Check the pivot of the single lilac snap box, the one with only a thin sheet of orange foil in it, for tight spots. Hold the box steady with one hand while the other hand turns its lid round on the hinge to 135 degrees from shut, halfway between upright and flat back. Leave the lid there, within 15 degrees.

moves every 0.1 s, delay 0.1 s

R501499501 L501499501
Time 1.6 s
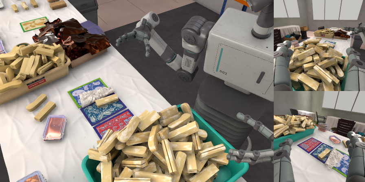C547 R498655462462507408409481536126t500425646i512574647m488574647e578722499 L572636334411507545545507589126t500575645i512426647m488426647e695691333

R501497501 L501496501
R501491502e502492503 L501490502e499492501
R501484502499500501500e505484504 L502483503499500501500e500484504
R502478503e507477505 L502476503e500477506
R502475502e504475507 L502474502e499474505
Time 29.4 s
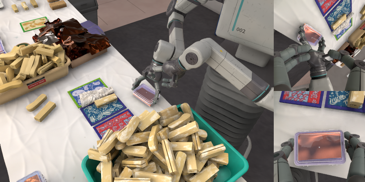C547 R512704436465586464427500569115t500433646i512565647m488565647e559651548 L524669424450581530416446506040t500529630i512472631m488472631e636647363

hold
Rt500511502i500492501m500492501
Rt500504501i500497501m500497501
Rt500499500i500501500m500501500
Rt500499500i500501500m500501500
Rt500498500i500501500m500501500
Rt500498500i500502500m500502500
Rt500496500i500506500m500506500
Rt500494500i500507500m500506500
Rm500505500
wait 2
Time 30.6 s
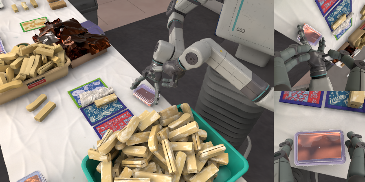C547 R512705436465587464427500569126t500424645i512574646m488574647e559651548 L524669424450581530416446506040t500529630i512472631m488472631e636647363

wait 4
R502497501499500501500
R503496503498500503500
R505495505496499505500
R507495506494498507500
R508497507493498508500
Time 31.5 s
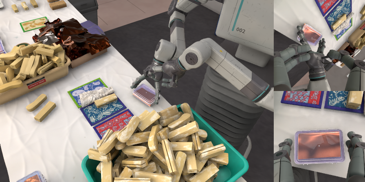C547 R513703437462583460427499568126t500424645i512574646m488574647e565649552 L524669424450581530416446506040t500529630i512472631m488472631e636647363

R509499508493498509500e530489514
R510500509492498509500e534489512 L501500500499500500500
R511500509492498509500e539490510 L500502500499501500500
R510501508492498510500e542492507 L500506501498501500500
R508501507492498510500 L499508501497501500500
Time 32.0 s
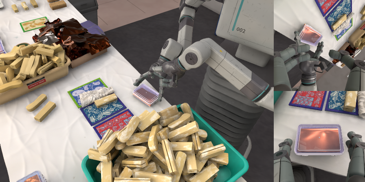C547 R517703441451570448424496565126t500424645i512574646m488574647e583644557 L524670424451582530416446507040t500529630i512472631m488472631e636647363

R507505506492498510500 L499513501496502500500
R505507504493498509500 L498514501496502500500
R503508502494498508500 L499514501496502500500
R502507500494498506500t500503500i500497500m500497500 L499515502496502499500
R501505500496499505500t500505500i500495500m500495500 L500515502496502499500
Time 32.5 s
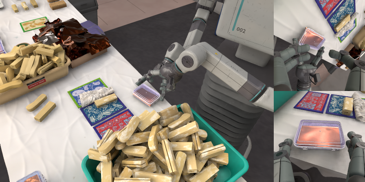C547 R519706443444554438423492563126t500425645i512574646m488574647e605645551 L523678424452584526416448513040t500529630i512472631m488472631e634647365

R501503500497499503500t500505500i500495500 L500515502495502500500
Rt500505500i500495500m500496500 L500515501495502500500
Rt500504500i500495500m500496500 L500515501496502500500
Rt500504500i500495500m500496500 L501515502496502500500
Rt500498500i500501500m500496499 L502515501496501499500
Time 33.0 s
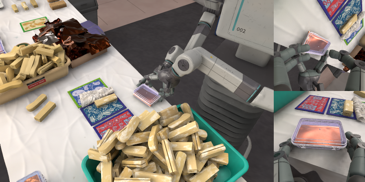C547 R519708443443550435422492563118t500431645i512567646m488566647e610646549 L522687425454586521416450521040t500529630i512472631m488472631e633647366

Ri500501500m500496499 L502514501496501499500
R501499500t500505501i500495501m500498500 L501513501496502500500
R501501500t500518504i500486503m500492503 L501512502496502500500
R500502500t500529504i500478503m500484504 L501510502497501500500
R501504500t500530503i500476503m500478503 L502507501498501500500
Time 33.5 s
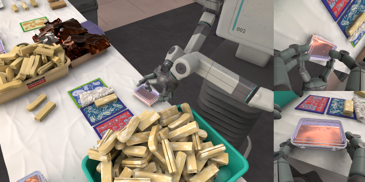C547 R519708442443550435422492562116t500432646i512566646m488564647e610647548 L522694425455588516416452527040t500529630i512472631m488472631e632647368

R501506501i500475503 L502504500
R501506501t500529502
Rm500478502
hold
hold
hold
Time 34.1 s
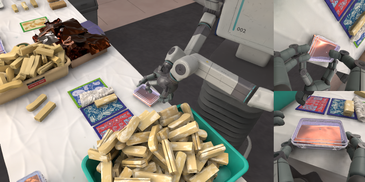C547 R519708442443549434422493562114t500434646i512566646m488564647e610647548 L523696426455588515416453528040t500529630i512472631m488472631e632648369

hold
L500499498
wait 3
L500501500
L500504500e501504504
R500506502 L500508501
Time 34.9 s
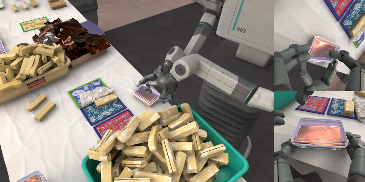C547 R519708442443549434422493562114t500434646i512566646m488564647e610647548 L523697425455588515416453528040t500529630i512472631m488472631e632648369

R500507502 L500511501
L500512501
R500507501502501500500 L500511501
L499510501
L498506502
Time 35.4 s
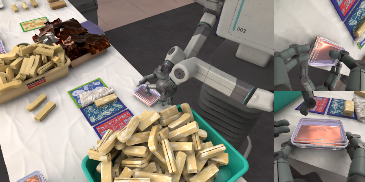C547 R519708442443549434422493563114t500434646i512566646m488564647e610647548 L522703426455588515416453528040t500529630i512472631m488472631e632650371

R501508501 L497503503
L497500503
L496499504
R501507501 L495498504
R502507500 L495498504
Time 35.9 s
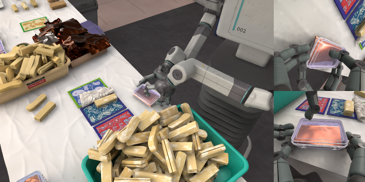C547 R519708442443549434422493563114t500435646i512566646m488564647e610647547 L521704427455588515416453528041t500529630i512472631m488470631e631650373

L495498505
Lm500505499
R502507500 L497497504m500508499
Lm500510499
L498496504m500511498
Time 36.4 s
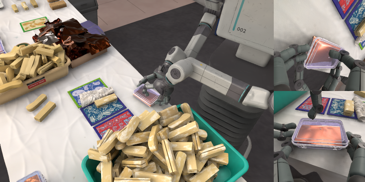C547 R519708442443549434422493563114t500435646i512567646m488565646e611647547 L520704428456589515416453528043t500529630i512472631m488465632e629649374

L498496504m500513498
L497495504m500514497
L497494504m500516496
L497494504m500517495
L497494505m500519494
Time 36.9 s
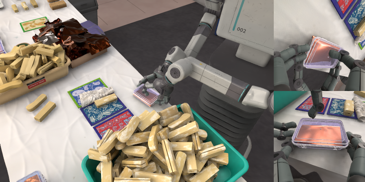C547 R519708442443549434423493563114t500435646i512567646m488565646e611647547 L519703428456589514416454529043t500529630i512472631m488465632e629649374

L497493505m500519494
L497493505501499501500m500520494
L497493505m500520493
L497493504m500519493
L497493503m500519493
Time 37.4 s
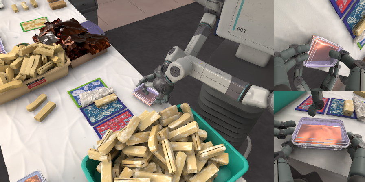C547 R519708442442549435423493563114t500436646i512569646m488566646e611647547 L519702428456589514416454528041t500529630i512472631m488470631e629648374

L497493503m500518493
hold
hold
Lm500518493
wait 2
R503508499t500524502i500474503m500477503
R503509499t500519502i500477503m500481503 L498493502m500518492
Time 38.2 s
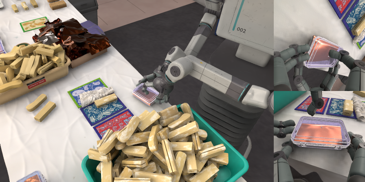C547 R519708442442549435423493563114t500436646i512569645m488566646e611647547 L519702428456589514416454528040t500529630i512472631m488472631e629648373

R503510499t500515502i500480503m500484502 L498492501
R503511499t500513502i500482504m500486503 L497492500
Rt500510502i500482504m500487503 L497493500m500513494
R504511500t500508502i500482504m500488503 L496493500m500510496
Ri500483504m500489502 L496495501500500501500m500507499
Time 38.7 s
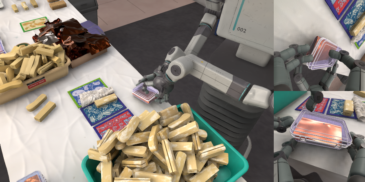C547 R519708442442548434423494563115t500437646i512572644m488566646e611647547 L519699427456588515416453528035t500529630i512472631m488480626e629648373

Rt500506501i500484504m500491502 L496494501m500505500
R504511501t500507501i500483504m500490502 L496493500499499501500m500503501
Rm500489502 L495492500499499501500m500501501
R504511502 L496492500499500502500m500500502
Ri500483504 L496492499m500499502
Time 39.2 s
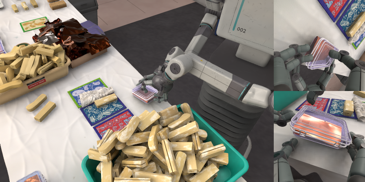C547 R519708442442548434423494563114t500438646i512571644m488566646e612647546 L517696426454588513417453529036t500529630i512472631m488478628e628646372

L496493499m500499502
R503510502 L496493499499499501500m500499501
R502509502t500505501i500487503m500490502 L497494500499499502500m500499501
R501508502m500491502 L498495500m500499501
R501508501t500504501i500490502 L498497500500500501500m500499501
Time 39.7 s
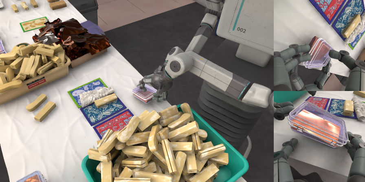C547 R519708442442548434423494563111t500438646i512566646m488565646e612647546 L516693425453587512418451529039t500529630i512472631m488474630e627645371

R501507501t500504501m500493502
Rt500503501 L499498501
Ri500493501 Lm500500501
Rt500502500i500494501m500495501 Lm500501500
Rt500501500i500495501 Lm500501500
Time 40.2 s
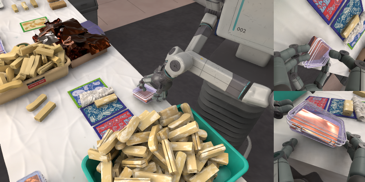C547 R519708442442549435423493564110t500437646i512564646m488565646e612647547 L516693425452587512418451530040t500529630i512472631m488472631e627645371

Rm500496501
Rt500498500i500498501m500498501
R502506500t500494500i500504501m500504501
R503505499t500492501i500507501m500507501
R504504498t500488499i500504501m500506500
R504503498t500487498i500506500m500508499
R505502498t500487496m500506499
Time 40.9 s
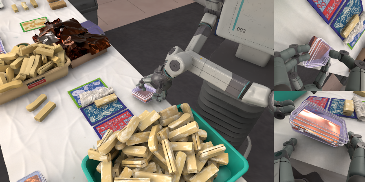C547 R519708442442549435423494563123t500432648i512572646m488571647e611647547 L515693425452587512418451529040t500529630i512472631m488472631e627645371

R505501498t500490496i500503500 L502500500
Rt500493497i500500501m500501500 L503502501
R502500499m500498501 L505504503501500499500
Ri500496502 L506506505
Rt500500499i500494503 L506507506502500499500
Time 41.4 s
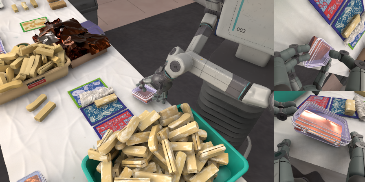C547 R520708441442550435423493563126t500420644i512580645m488576646e612647547 L516694426453587512417452529040t500529630i512472631m488472631e628646371

Rt500501501i500493503 L506507506502500499500
Rt500503501i500492503m500499500 L505507505m500502499
Rt500504502i500490503 L504507504501500499500
Rt500504502i500490503 L503507503
Rt500504502i500491503 L502507503m500503500
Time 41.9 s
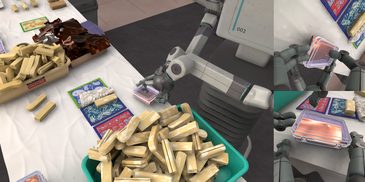C547 R520708441442550435423492563126t500421644i512577645m488574647e612647547 L519699427455588514416453528040t500529630i512472631m488470630e629647372

Rt500505502i500491503 L502506503
Rt500505502 L502505503501499500500m500504500e502506505
R502501500t500505502i500492503 L502504503
L501502503m500505500
Ri500493503 Lm500506500
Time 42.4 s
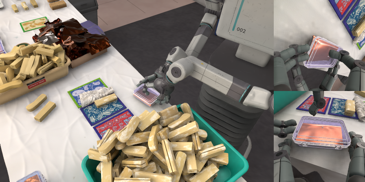C547 R520708441442550435423492563126t500424645i512574646m488575646e611647547 L520702427455588514416453528041t500529630i512472631m488470631e630649373

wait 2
Rm500498501 Lm500506499
Rt500506501i500496502m500499501
R501501500t500505500i500498501 Lm500506499
R500501501t500505500
R499501502t500505500i500497501
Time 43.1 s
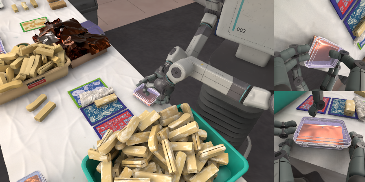C547 R520708442442550435423492563126t500427645i512576645m488576646e611647547 L520702428455588514416453528039t500529630i512472631m488473631e630649373

R499501502t500505500i500497501
R499501502t500505500 Lm500504499
Rt500505500m500498500 Lm500503499
Rt500504501 Lm500502499
R501502501t500505501 Lm500501499
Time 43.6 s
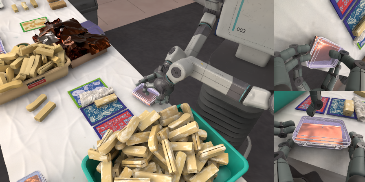C547 R519708442442550435423492563126t500431645i512576645m488574646e611647548 L520702428455588515416453527038t500529630i512472631m488475630e630649373

Lm500500499
R501503501 Lm500499500
R502505500 L499498501
R502507500 L499498502
R502508500t500504501 L499497502m500500501
R501509501 L499497501
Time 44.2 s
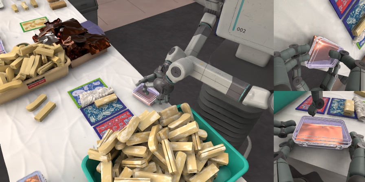C547 R520708442443549434422494563126t500433645i512577645m488575646e611647547 L520702428455588515416453527040t500529630i512472631m488472630e629649373

R501509501t500504502i500491503m500494502 L498496500
R501510501t500515504i500483506m500485505 L498496500500500500500
Rt500526504i500475507m500477506 L498495500
Rt500529503i500474507m500476506 L499494499m500503499
R502511501m500478505 L498494500500500501500m500505499
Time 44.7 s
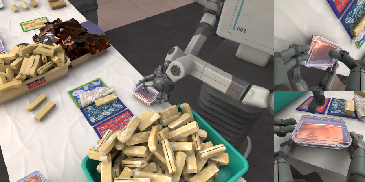C547 R520708442443549434422494563118t500436646i512572646m488570647e611647547 L519700428455588514416453528041t500529630i512472631m488469632e629648373

Rt500526502i500477506 L498494499m500506498
Rt500526501m500479504 L498493499m500508497
L498493499m500509496
Rt500527501i500476505 L498493499499500500500m500511496
Lm500512495
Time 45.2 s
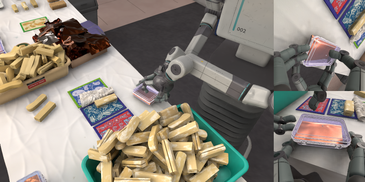C547 R520708442442548434423493563116t500437646i512572646m488568648e612647546 L519699428455588514417452528042t500529630i512472631m488466633e629648373

Lm500513494
Lm500514494
Lm500515493
Lm500516493
R501510501t500524502i500478505m500482503 Lm500516492
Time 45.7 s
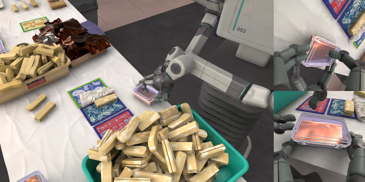C547 R520708442442548434423493563116t500437646i512572646m488568648e612647546 L519698428454588513417453529042t500529630i512472631m488467632e628648373

R502509501t500510503i500488504m500491502 Lm500516492
R502507500t500495501i500498502m500502500
R503505499t500487499i500502501m500507499
R503504499t500484497i500501501m500509498 L499500502
R503503498502500502500t500482496i500498502m500508498 L500502501m500504500
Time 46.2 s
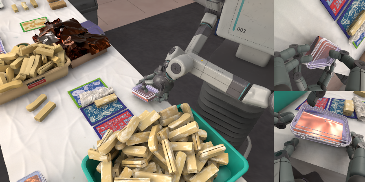C547 R520708442443549434423494563122t500436648i512578644m488571647e612647547 L518697428455588514417453529036t500529630i512472631m488480625e628647373

R504502498501500502500t500485495i500494503 L502503501m500502501
R504501498500500502500t500489496i500492504m500501500 L503505501501499500500m500500502
R503500498498501503500i500490505m500498501 L503506502m500498503
R502499498497501503500t500498499i500488506 L503508503m500497504
R503499498497500502500t500502500i500487505 L504508503m500497504
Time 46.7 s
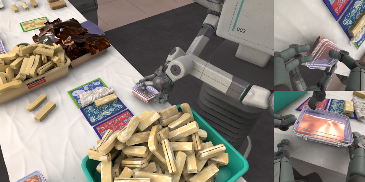C547 R520708442440546434424493564126t500417643i512580644m488576646e619648541 L519700427455588514416453528037t500529630i512472631m488477628e629648373

R503499499497500502500t500505502i500487505m500498500 L503507503501500500500m500498503
R503499499497501502500t500506502i500487504 L502505502
R502499498497501501500t500505502i500489504m500498500 L502503502
L502503502
Lm500501501
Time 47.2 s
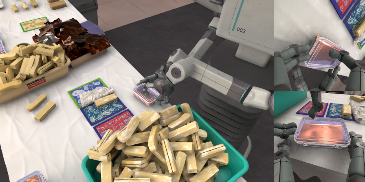C547 R520708442438541433425494566126t500424645i512574646m488574646e624649537 L520703428455588515416453528039t500529630i512472631m488473630e630649373

R503500499 Lm500500501
hold
hold
R502500499m500500501 L501500502500500500500
R501499499500501500500 L500500501500501500500m500499502
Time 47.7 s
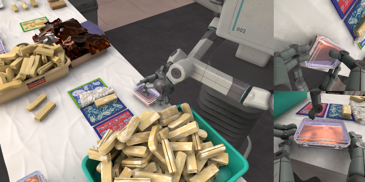C547 R520708442438541433425494565126t500425645i512574646m488574646e624649537 L520703428455588515416453528039t500529630i512472631m488473630e630649373

R500499499500502500500 L499499501500502500500
R500499500499503500500 L499499500500503500500
R500499500m500499500 L499499499500503501500m500500501
R500499500500502500500i500494502m500500499
Ri500495502 L500500499500501500500m500501500
